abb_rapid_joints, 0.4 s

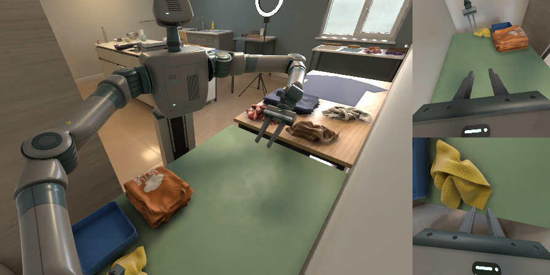R joints 85 42 -105 47 100 -78 -104, 720 -516 57, -7 -1 -100, 95 31 -7, 32. L joints 77 74 -89 129 109 -33 -37, 488 181 211, 22 -79 -57, -97 -26 -1, 44. Torso joints 686. Base. Camera 936 -346 699, -72 40 -57, 51 86 -4
T_ROB_R: MoveAbsJ [85.4,42.3,-105.5,47.5,99.8,-77.6,-103.9], vmax, fine, tool0;
T_ROB_R: g_MoveTo 31.6;
T_ROB_L: MoveAbsJ [77.0,74.2,-89.4,129.4,108.7,-32.8,-36.8], vmax, fine, tool0;
T_ROB_L: g_MoveTo 44.4;
Set_torso [685.8];
Set_base [0.0,0.0,0.0];

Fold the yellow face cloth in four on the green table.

T_ROB_R: MoveAbsJ [85.3,41.4,-107.3,46.5,101.1,-76.8,-98.4], vmax, fine, tool0;
Set_base [0.0,-0.1,0.0];
